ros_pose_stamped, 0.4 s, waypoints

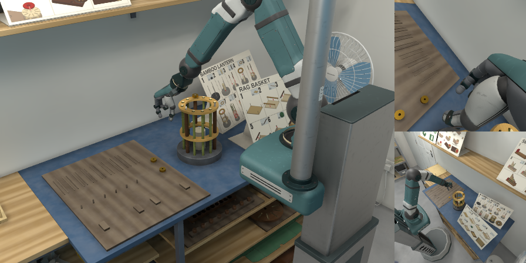R 575 131 1086, 0 0 -100, 97 22 0, 21, tips 15 22 124, 15 72 126, 6 44 74. Base. Camera -541 906 1764, 67 -56 -48, -65 -76 -2
pose: {position: {x: 0.5748, y: 0.1314, z: 1.0858}, orientation: {x: -0.623, y: -0.782, z: 0.003, w: 0.000}}
gripper: {position: 0.0212}
thumb: {thumb_x: 0.0150, thumb_y: 0.0216, thumb_z: 0.1242}
index: {index_x: 0.0151, index_y: 0.0717, index_z: 0.1257}
middle: {middle_x: 0.0065, middle_y: 0.0440, middle_z: 0.0740}
base: {forward: 0.0000, left: 0.0000, turn_left: 0.000}

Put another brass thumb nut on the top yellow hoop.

pose: {position: {x: 0.5645, y: 0.1666, z: 0.9944}, orientation: {x: -0.619, y: -0.786, z: 0.000, w: 0.000}}
gripper: {position: 0.0206}
thumb: {thumb_x: 0.0152, thumb_y: 0.0217, thumb_z: 0.1242}
index: {index_x: 0.0150, index_y: 0.0710, index_z: 0.1257}
middle: {middle_x: 0.0065, middle_y: 0.0441, middle_z: 0.0739}
base: {forward: 0.0005, left: 0.0000, turn_left: 0.000}
